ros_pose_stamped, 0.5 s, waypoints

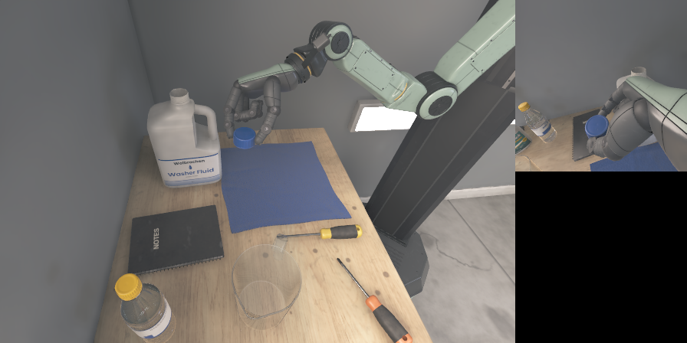R 650 -391 249, 69 25 -68, 35 -94 0, 25, tips 19 25 149, 21 85 150, 8 54 76, -14 51 68. Camera 999 -117 594, -58 -39 -72, -60 80 5
pose: {position: {x: 0.6502, y: -0.3914, z: 0.2491}, orientation: {x: -0.903, y: -0.161, z: -0.392, w: 0.071}}
gripper: {position: 0.0251}
thumb: {thumb_x: 0.0194, thumb_y: 0.0251, thumb_z: 0.1487}
index: {index_x: 0.0207, index_y: 0.0846, index_z: 0.1502}
middle: {middle_x: 0.0080, middle_y: 0.0540, middle_z: 0.0763}
ring: {ring_x: -0.0136, ring_y: 0.0512, ring_z: 0.0675}

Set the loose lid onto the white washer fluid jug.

pose: {position: {x: 0.6424, y: -0.5354, z: 0.3134}, orientation: {x: -0.883, y: -0.250, z: -0.383, w: 0.108}}
gripper: {position: 0.0101}
thumb: {thumb_x: 0.0212, thumb_y: 0.0458, thumb_z: 0.1440}
index: {index_x: 0.0235, index_y: 0.0621, index_z: 0.1445}
middle: {middle_x: 0.0080, middle_y: 0.0541, middle_z: 0.0763}
ring: {ring_x: -0.0136, ring_y: 0.0512, ring_z: 0.0674}
